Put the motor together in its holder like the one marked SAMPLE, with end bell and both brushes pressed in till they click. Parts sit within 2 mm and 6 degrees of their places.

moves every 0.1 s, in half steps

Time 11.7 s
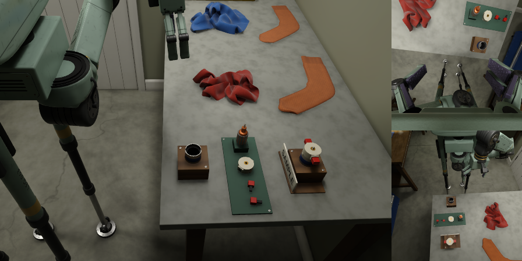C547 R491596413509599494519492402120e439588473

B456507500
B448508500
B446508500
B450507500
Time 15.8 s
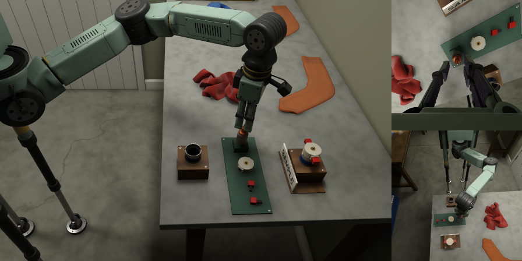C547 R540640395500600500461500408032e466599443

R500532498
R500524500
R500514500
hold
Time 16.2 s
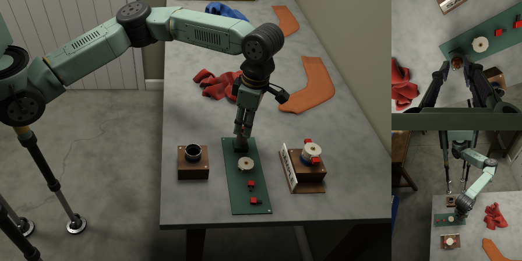C547 R540644395500600500461500408032e466602444

hold
R500498500500500500468
hold
R500500500
hold
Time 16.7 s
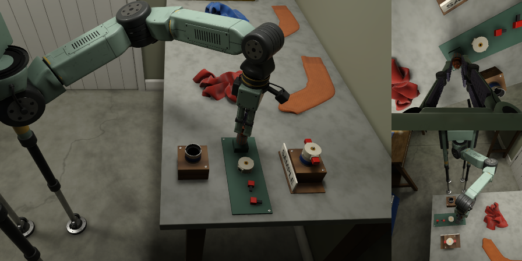C547 R540644395500600500461500408017e466602444

hold
hold
hold
hold
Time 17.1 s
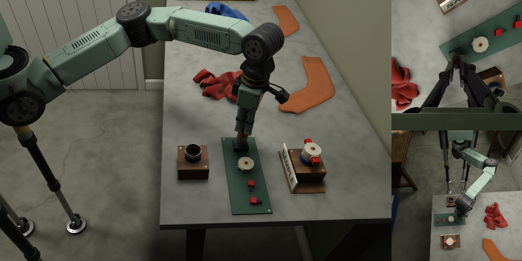C547 R540644395500600500461500408011e466602444

hold
hold
hold
hold
R500478500
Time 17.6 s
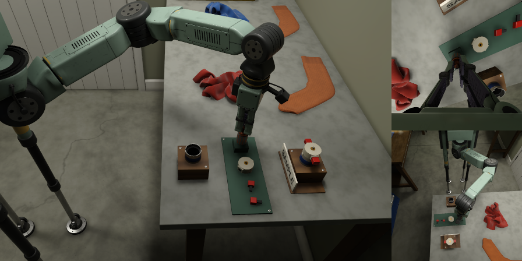C547 R540644395500600500461500408011e466602444

R498454498
R486430492
R471422485
R444438469
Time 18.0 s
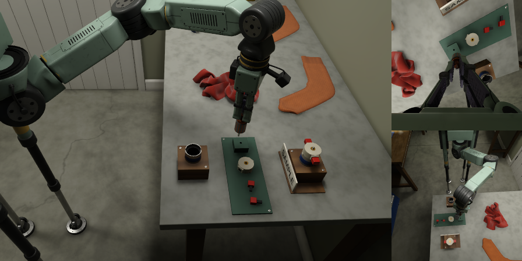C547 R535629392501600500461500408011e464595443

R422466459
R413484452
R412490450
R415492454
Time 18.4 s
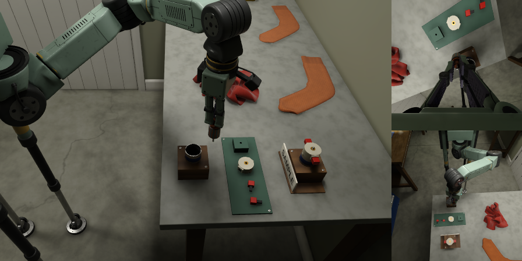C547 R516626382501600501461501408011e459590447

R429492464
R449494472
R466496481
R482498489498500502500
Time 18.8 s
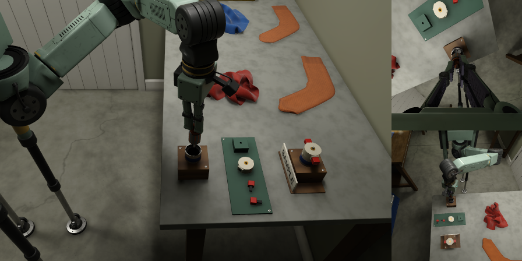C547 R505624377501600500461501408011e456588448

R495500497
hold
hold
hold
hold
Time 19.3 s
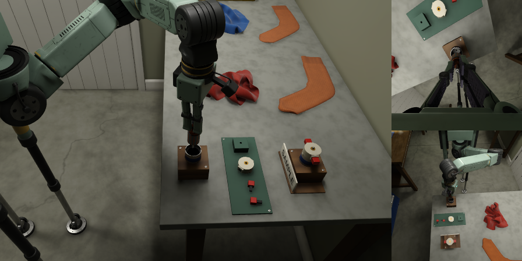C547 R505625377500600500461500408011e456588449

R500516500
R500532502
R500546502
R500550502
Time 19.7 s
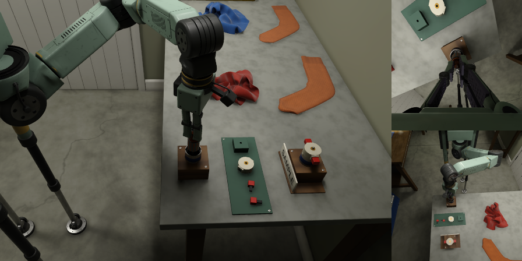C547 R505633377500600500461500408011e457591450

R500546500
R500540500e507526507
R500532500
R500526500
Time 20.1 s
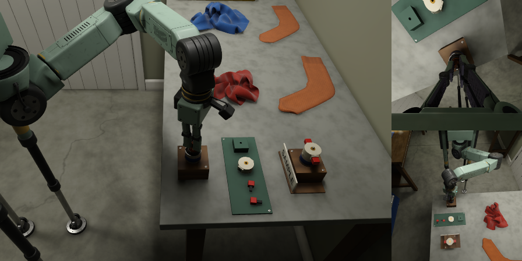C547 R506641377500600500461500408011e458596452

R500522500
R500518500
R500510500
R500504500500500500513
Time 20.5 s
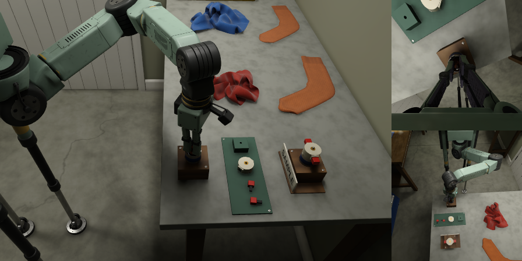C547 R506645377500600500461500408011e458598452

hold
hold
hold
hold
hold
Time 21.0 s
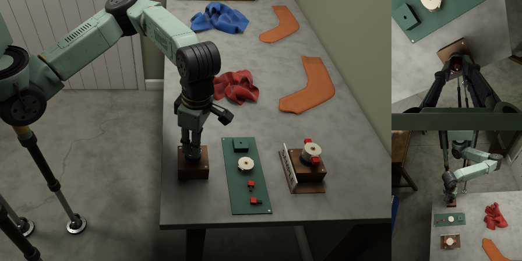C547 R506645377500600500461500408024e458598452

R500480500
R504460501497502496538
R521458502492510487500
R539472503486516480500
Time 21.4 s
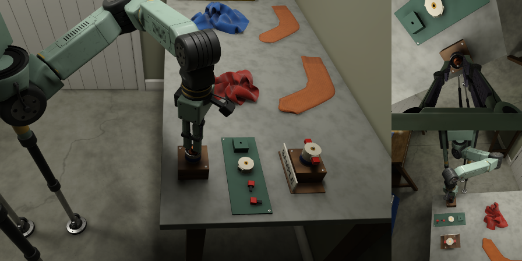C547 R507638377504600497458499409031e457596453

R554494505484518476500
R560514506484518476500
R562522505481520475500
R564524505481520475500
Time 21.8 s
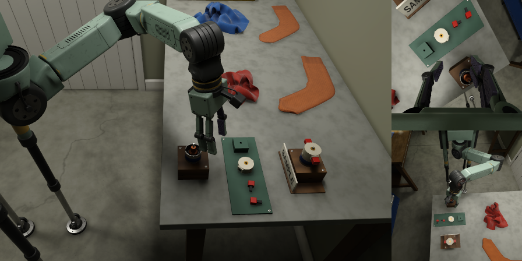C547 R520639378520596482445497417062e455604458

R562528505483520474500
R560532504483520472500
R552538505481518475500
R543542505484516476500
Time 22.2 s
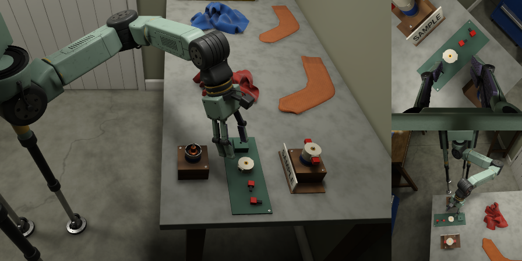C547 R533646379534588466432498426062e453618463

R533540502489514482500
R521528502492508489500
R510516500
hold
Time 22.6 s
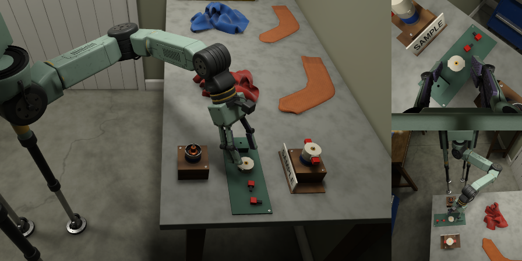C547 R538653380539582458427500431062e451627465

R500500500500500498500
R500500500
hold
hold
hold
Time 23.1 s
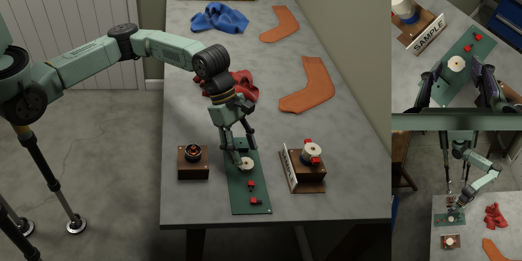C547 R538653380540582458427500431062e451628465

R502516498
R505532495
R507536495
R505528495
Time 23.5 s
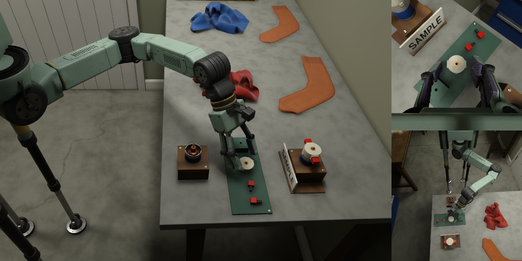C547 R539658379540582458427500431062e451630465

R503516495
R502506498
hold
R500500500500500500460
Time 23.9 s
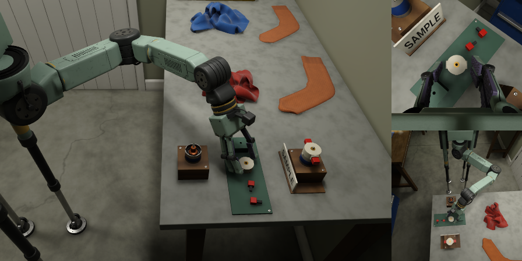C547 R540660378540582458427500431062e452631465

R500500500500500500460
R500500500500500500460
R500500500500500500460
R500500500500500500460
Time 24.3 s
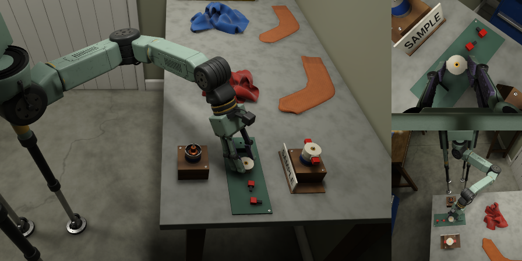C547 R540660378540582458427500431046e452631465

R500500500500500500490
R500500500500500500490
R500500500500500500490
hold
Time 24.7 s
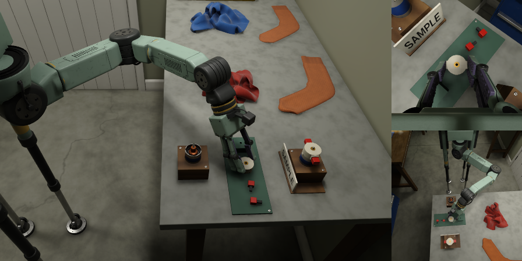C547 R540660378540582458427500431045e452631465

hold
R500478500
R498456500500496500500
R492444501500486500500
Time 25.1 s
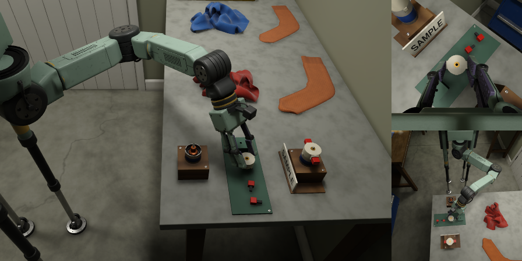C547 R539655378540582459428500430045e452629465

R484444499500474500500
R471448499500466502500
R461454499500464500500e490456504
R451464498500464500500
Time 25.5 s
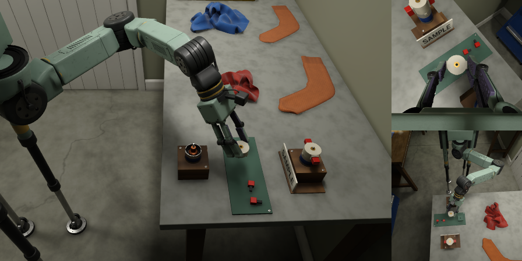C547 R532643378550582471449500414045e450619466

R447472497500464500500
R444474495500464500500
R444476495500464502500
R443480498500464502500
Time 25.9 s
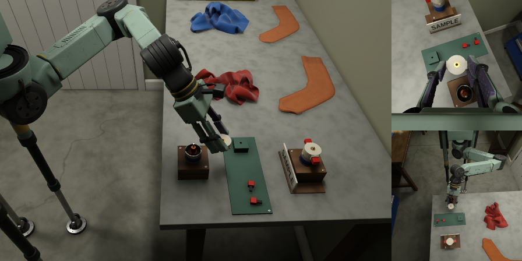C547 R520638377556582486475500403045e447608466

R443484498500464502500
R441488498500464502500
R440492496500466502500
R451496496500474502500
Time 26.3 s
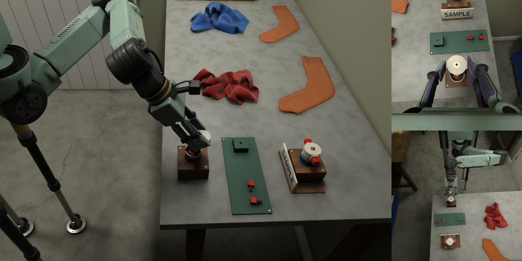C547 R507635377558581500501500400045e447598463

R465500496500484500500
R481500497500492500500
R494500499
hold
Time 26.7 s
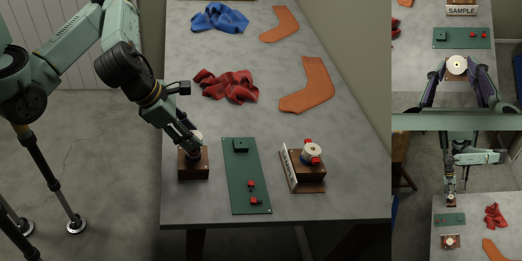C547 R503635376558581504506500400045e447595462

hold
hold
R500514500
R500528500
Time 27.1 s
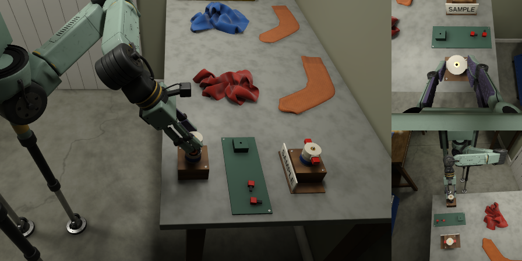C547 R503637376558582504506500400045e447596462

R500530500
R500526500
R498522500
R500516500
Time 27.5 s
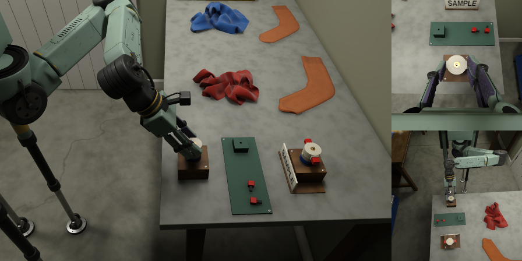C547 R503642376558582504506500400045e448598462

R500514500498500502500
R500514500499500504500
R500518500
R500524500501500506500
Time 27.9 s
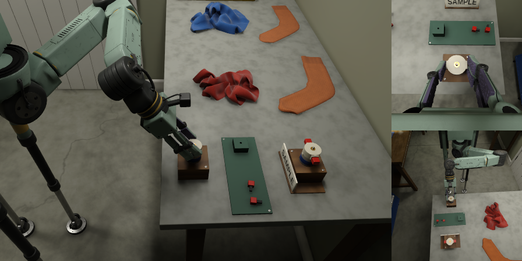C547 R503643377558582503506500400045e448599462

hold
R500522500499500506500
R500512500499500504500
R500504500500500502500
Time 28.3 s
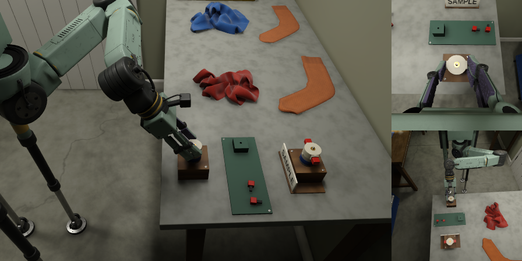C547 R503644377558582504506500400045e448598462

R500496500
R500492500
R500490500
R500492500500500498500
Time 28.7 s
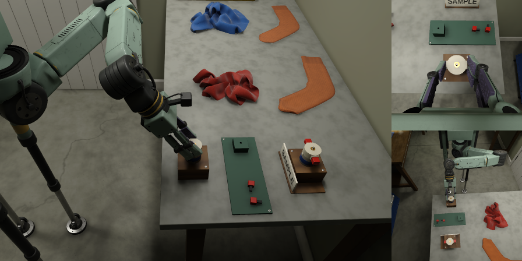C547 R503643376557582504506500400045e448598462

hold
hold
R498504500
R498508500
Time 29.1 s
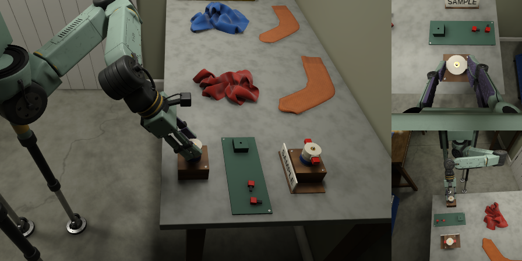C547 R503643377557582504506500400045e448598462

R500506500
R500502500500500500512
hold
hold
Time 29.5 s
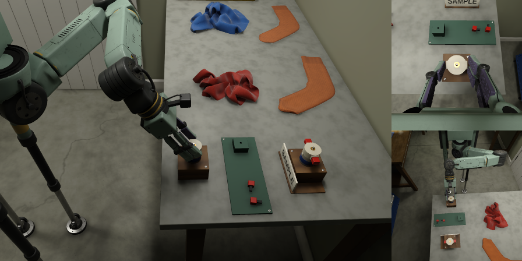C547 R503644377557582504506500400053e448598462

hold
hold
hold
R500498500
R500480500
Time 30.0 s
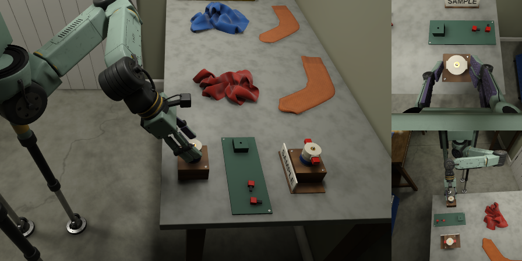C547 R503643377557582504506500400058e448598462

R504462497500502502500
R513464496499514506500
R523478492499526508500
R529490493500534510500
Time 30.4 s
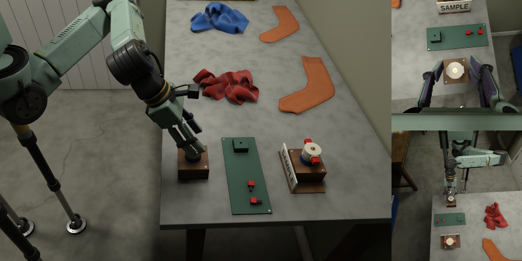C547 R507637375553585496493500400058e447598463

R531498491502536512472
R531502491502534512500
R529506491502534510500
R529510493504536510500
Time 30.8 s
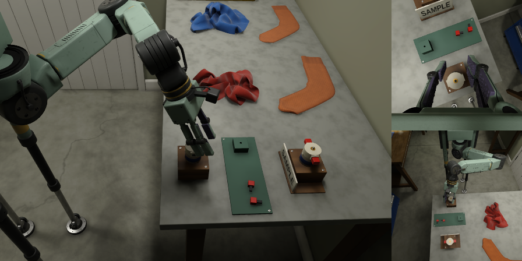C547 R514637373543589484466500406042e450604463

R529510493504536510500
R529512493506536509500
R527514493506534509500
R527514493506534509500e530524476
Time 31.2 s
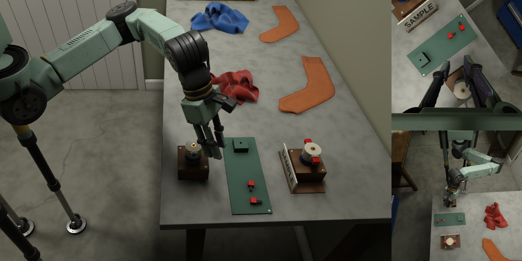C547 R520640372530593478442500418030e455609460

R527514491508536509500e530518474
R525514494510536508500e528508473
R527514493509534507500
R527516493509534507500
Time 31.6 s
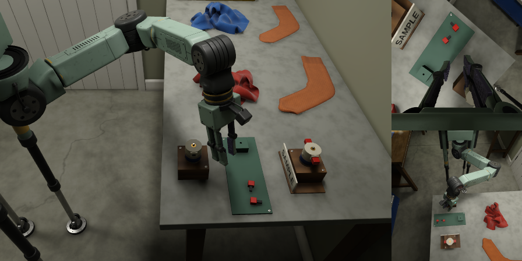C547 R526643370518596478422500437030e462612454

R527516493509536507500
R525514494509534507500
R525516494511534504500
R527516493511536504500
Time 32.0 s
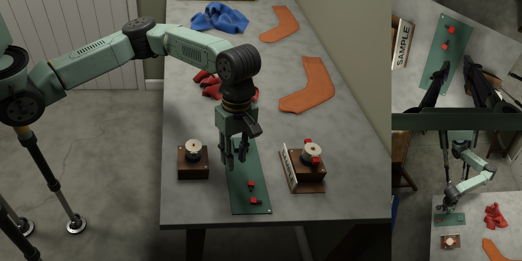C547 R532647369508598482408500460030e468612446

R528514495511536504500
R528516495511534502500
R526516496512534500500
R526518496512536500500
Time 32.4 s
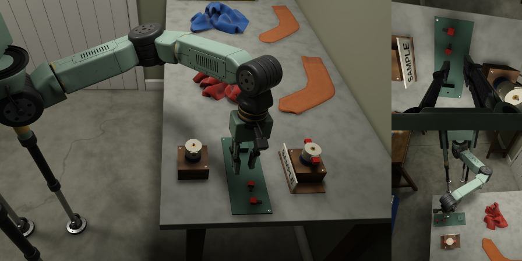C547 R538650368501599489401500487030e473612437

R525520494512534500500
R523522494512534500500
R524522496512534498500
R520522497510528498500
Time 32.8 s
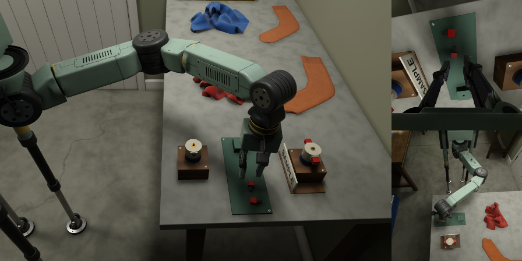C547 R543655367499600498401500513030e477612428

R516522497508520499500
R510514496
R504506499500502498500
hold
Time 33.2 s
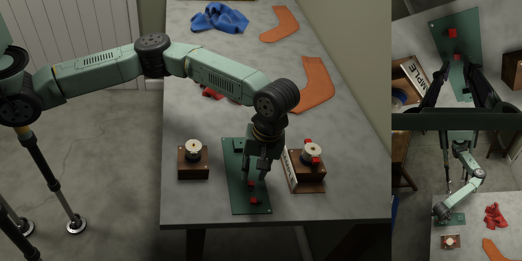C547 R545658366500600500402500519030e478613426

hold
R498506500500496500500
R496514501500492500500
R498516500
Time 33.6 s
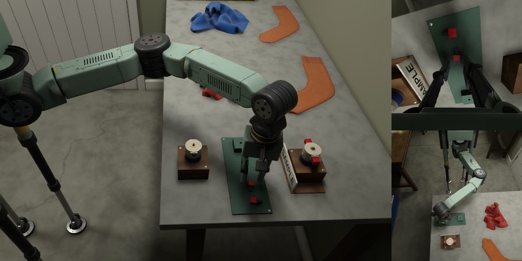C547 R544659366500600500401500516030e478614427

R500514502500498500500
R500514500
R500514500
hold
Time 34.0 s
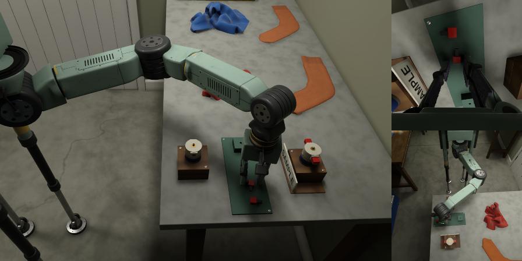C547 R544663366500600500401500515030e478615427

hold
R500500500500500500490
R500500500500500500470
hold
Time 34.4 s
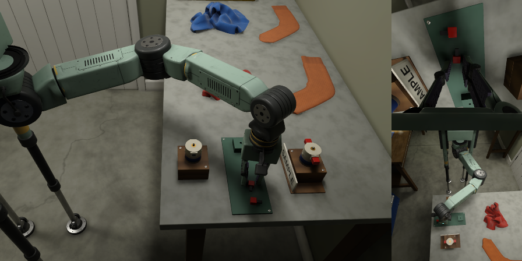C547 R544663366500600500401500515022e478615427

hold
hold
hold
hold
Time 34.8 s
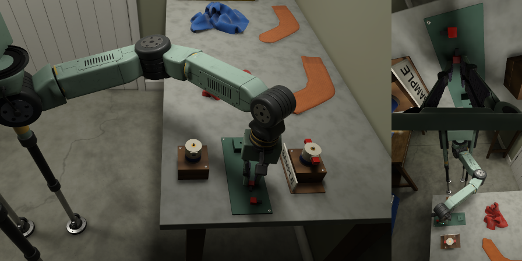C547 R544663366500600500401500515015e478615427

hold
hold
hold
R500482500
